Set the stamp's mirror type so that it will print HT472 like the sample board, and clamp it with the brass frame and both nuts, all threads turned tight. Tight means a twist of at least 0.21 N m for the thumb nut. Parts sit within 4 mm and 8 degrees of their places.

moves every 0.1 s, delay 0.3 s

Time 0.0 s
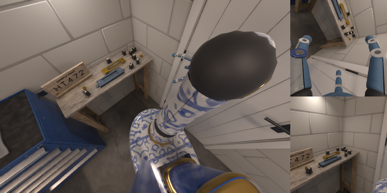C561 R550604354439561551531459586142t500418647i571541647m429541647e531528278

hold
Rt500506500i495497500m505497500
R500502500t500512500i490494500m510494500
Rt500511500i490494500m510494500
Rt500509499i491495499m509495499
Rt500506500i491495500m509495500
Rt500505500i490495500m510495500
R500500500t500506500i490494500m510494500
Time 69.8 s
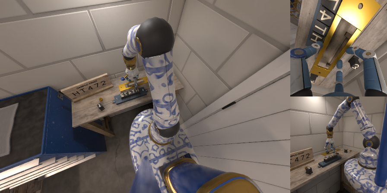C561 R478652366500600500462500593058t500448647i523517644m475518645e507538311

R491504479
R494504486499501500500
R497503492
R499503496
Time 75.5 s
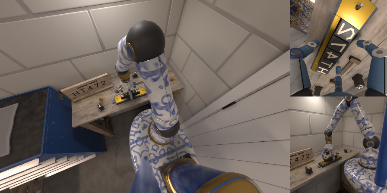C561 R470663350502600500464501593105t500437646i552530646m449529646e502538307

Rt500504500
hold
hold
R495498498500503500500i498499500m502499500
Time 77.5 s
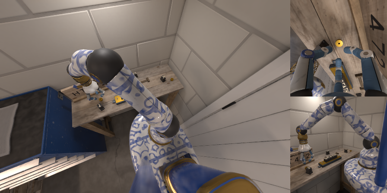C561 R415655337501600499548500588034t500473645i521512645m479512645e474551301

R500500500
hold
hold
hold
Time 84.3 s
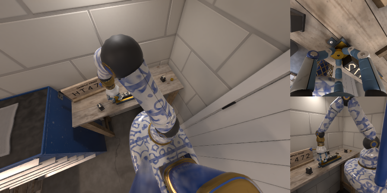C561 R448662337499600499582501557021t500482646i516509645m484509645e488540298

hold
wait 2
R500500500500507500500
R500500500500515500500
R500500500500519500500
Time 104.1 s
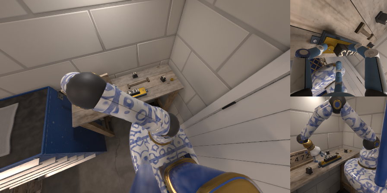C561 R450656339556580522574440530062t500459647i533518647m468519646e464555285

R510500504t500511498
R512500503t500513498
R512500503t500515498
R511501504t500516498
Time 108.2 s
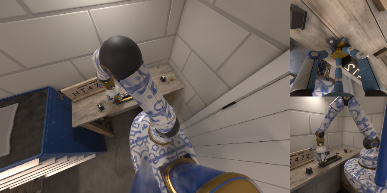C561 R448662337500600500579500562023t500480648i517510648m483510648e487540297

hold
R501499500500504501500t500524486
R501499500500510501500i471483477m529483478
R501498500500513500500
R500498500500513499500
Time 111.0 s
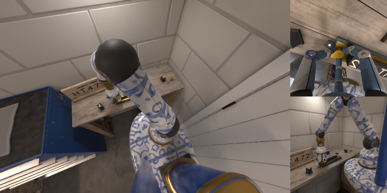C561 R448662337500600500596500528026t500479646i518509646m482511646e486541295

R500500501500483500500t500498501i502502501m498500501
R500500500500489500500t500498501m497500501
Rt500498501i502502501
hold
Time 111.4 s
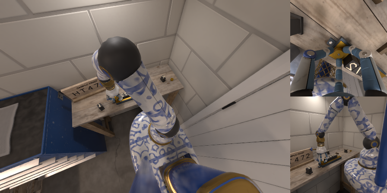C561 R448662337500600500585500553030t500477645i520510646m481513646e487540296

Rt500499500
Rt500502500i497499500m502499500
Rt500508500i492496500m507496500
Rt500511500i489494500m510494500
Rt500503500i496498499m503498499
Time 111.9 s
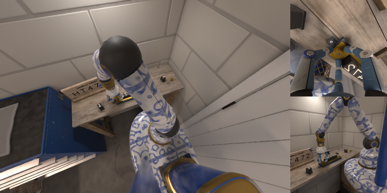C561 R448662337500600500579500561035t500475646i522512647m478513646e487540297

Rt500509495i486492492m513493493
Rt500519488i475485481m524486482
Rt500525484i468482475m531482476
Rt500519489i476485483m523486484
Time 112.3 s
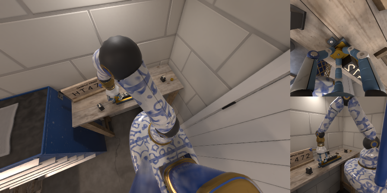C561 R448662337500600500579500561024t500481647i517510648m483510648e487540297

R500498500t500516491i479487486m520487487
R500498500500505500500t500516492i479486486
R500498500500510500500
R500498500500513500500
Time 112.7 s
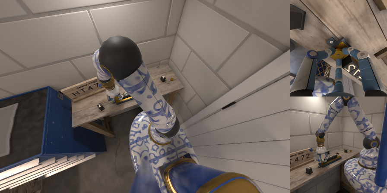C561 R448663337500600500579500561020t500482645i515510646m485510645e487540297

R500498500500514500500m519487487
R500499500500513500500
R500499500500513500500
R500498500500513500500i479487486
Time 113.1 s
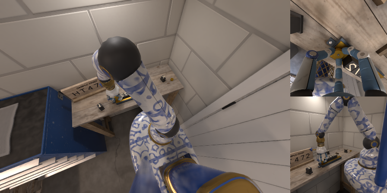C561 R448663337500600500586500551021t500481645i516509646m485510645e486541296

R500498500500513500500
R500499500500513500500
R500499500500513500500
R500498500500513500500
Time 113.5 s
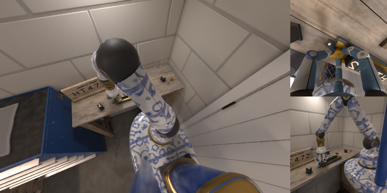C561 R448663337500600500594500534021t500481645i516509646m485510645e486541295

R500498500500512500500
R500499500500508500500t500517491m519486487
Rt500518490i478486485m520485486
Rt500517491i479487486m519486487
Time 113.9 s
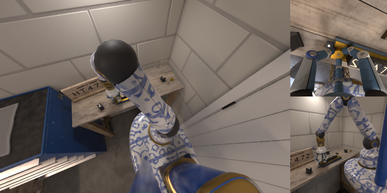C561 R448663337500600500599500515021t500481646i516509646m485510645e485541294

hold
hold
R500498500500499500500t500509496i489493494m510493495
R500498500500497500500t500500499i499500500m501500500
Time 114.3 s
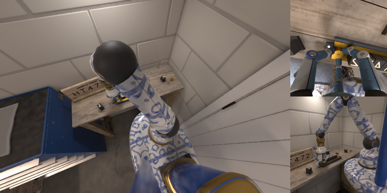C561 R448663337500600500600500508021t500481645i516509646m485509645e484541294

R500499500500490500500t500499500i501500500m499500500
R500499500500484500500t500499500i501500500m499501500
R500499500500482500500t500498500i501500499m499501499
R500499500500481500500t500498499i502500499m498501499
R500500500500481500500t500497500i503501500m498501500
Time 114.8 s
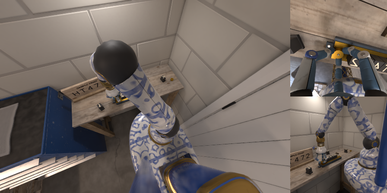C561 R448662337500600500599500515024t500480646i517510647m483510646e485541294

R500500500500481500500t500499500i502501500m498501500
R500500500500482500500t500499501i503502501m498501501
R501500500500483500500t500498501m498501501
R500500499499489500500m498501501
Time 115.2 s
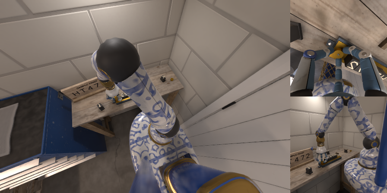C561 R448662337500600500591500541029t500477645i519511646m481511645e486541295

R500499500m498501500
Rt500499500
hold
Rt500502500i497498500m502499500
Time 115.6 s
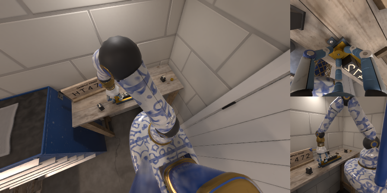C561 R448662337500600500579500561033t500475646i522512647m479512646e487540297

Rt500508500i492496500m507496500
Rt500511501i490494500m509494501
Rt500510500i495497499m509495500
Rt500504498i493496497m505497498
Rt500514491i480488487m518490488
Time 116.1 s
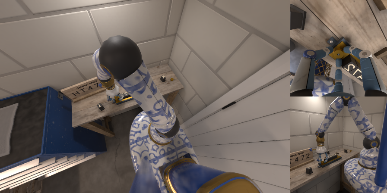C561 R448662337500600500579500561030t500477646i519511647m480512646e487540297

Rt500523485i470482477m528484478
Rt500520489i474485482m524487483
Rt500518490i476486484m522488485
hold
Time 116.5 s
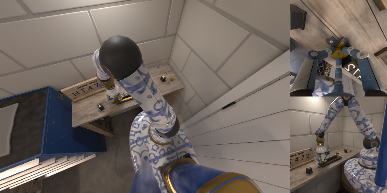C561 R448662337500600500579500561023t500481647i517510648m483510648e487540297

hold
R500499500500505500500
R500499500500510500500
R500499500500513500500
R500499500500514500500
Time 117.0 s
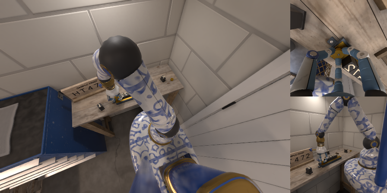C561 R448662337500600500580500560021t500482646i516509646m484508646e487541297

R500499500500513500500
R500499500500513500500
R500499500500513500500
R500499501500513500500t500520490i474485483m523487485
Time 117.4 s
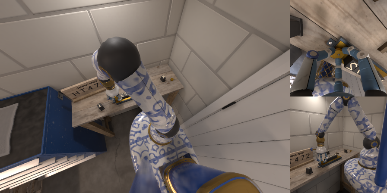C561 R448662337500600500589500545021t500482646i516509646m484509646e486541296

R500499501500513500500t500522488i470485479m525485482
R500499501500514500500t500525486i466484476m527482479
R501499501500514500500t500526485i465484474m528480477
R501499500500512500500
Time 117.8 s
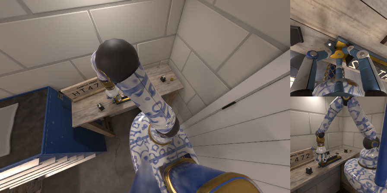C561 R448662337500600500596500530021t500482646i517508647m486510646e485541295

R501499499500507500500i466487475m528478477
R501499500500503500500
Ri465489476m527477477
hold
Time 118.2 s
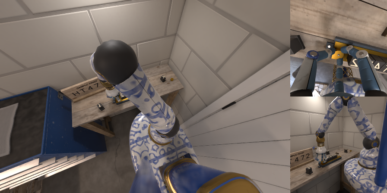C561 R448663337500600500600500510020t500482646i517505646m487512646e485541294

Ri465490476m526476477
hold
Rt500519490i473489483m522483484
R500498499500499500500t500507497i490497496m508493496
R500497499500498500500t500499500i500501500m500501500
R500496500500496500500t500499500i501501500m499500500
R500496500500494500500t500499499i501501499m499500499
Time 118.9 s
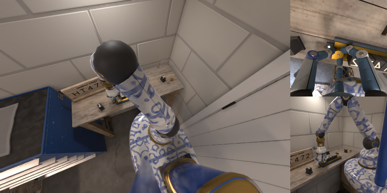C561 R448663337500600500600500509020t500482646i517504646m486512646e485541294

R501495500500492500500t500498499i501501499m498500499
R500495500501490499500t500495500i505504500m495502500
R499492499502489496500t500487500i509509500m489504500
R498489498503489492500t500484501i513511501m485506501
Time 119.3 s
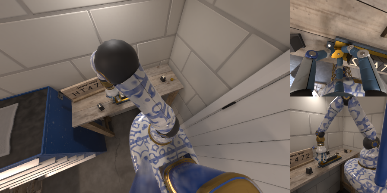C561 R448661337500600500599500515025t500479646i519506646m484513646e485541294

R497488497505492485500t500489500i510509500
R497489496507494479500t500495500m493502500
R495489495509496475500t500499500i502502500
R495490495510497474500
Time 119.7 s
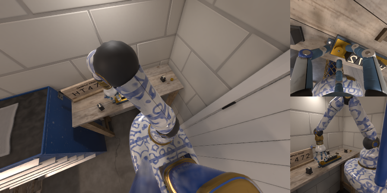C561 R448658336508600503595492530051t500465646i529515647m473518646e485540292

R497494495509498476500i500501500m499500500
R500498494508499479500
R504503494505499485500
R507506494503499492500
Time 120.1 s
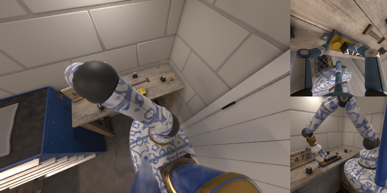C561 R447653335541590517584456532059t500463646i533518647m468519646e474546285

R508507495
R506505496500500499500
R503503498
hold
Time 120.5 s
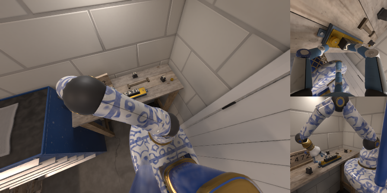C561 R449654332556580523574440530059t500463646i533519647m468519646e465553280

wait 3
R500501501
R500502503
R501503505
R502502506
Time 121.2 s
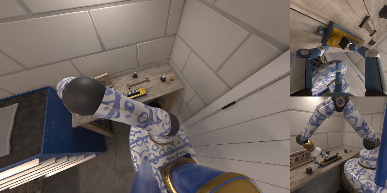C561 R450655332556580523574439530059t500463646i533519647m468519646e465554280

R503500505500500501500
R503500505
R502500505
R501500506
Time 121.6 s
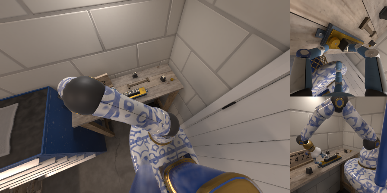C561 R450656333556580522574439530059t500463646i533519647m468519646e465554281

R500499506
R500500507
R499500507
R499500507t500503500
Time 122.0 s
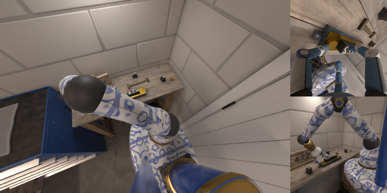C561 R451656335556580522574440530059t500462646i533519647m468519646e465554282

R499500507t500504500
R500500508t500505499
R502500508t500507499
R504500507
